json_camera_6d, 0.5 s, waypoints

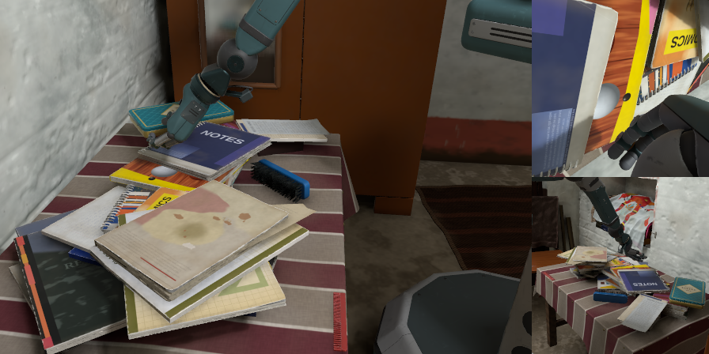R -218 -99 1056, -66 8 74, -33 86 -39, 29, tips 14 25 125, 21 69 126, 4 69 126. Camera 1122, 0 -88 -47
{"arm": {"position": [-0.218, -0.099, 1.056], "rotation": [0.670, 0.509, 0.541, -0.334, 0.857, -0.392], "gripper": 0.029, "thumb": [0.014, 0.025, 0.125], "index": [0.021, 0.069, 0.126], "middle": [0.004, 0.069, 0.126]}}

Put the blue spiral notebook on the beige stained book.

{"arm": {"position": [-0.033, -0.131, 1.134], "rotation": [0.615, -0.028, 0.788, 0.038, 0.999, 0.006], "gripper": 0.029, "thumb": [0.015, 0.024, 0.125], "index": [0.021, 0.069, 0.126], "middle": [0.004, 0.069, 0.126]}}
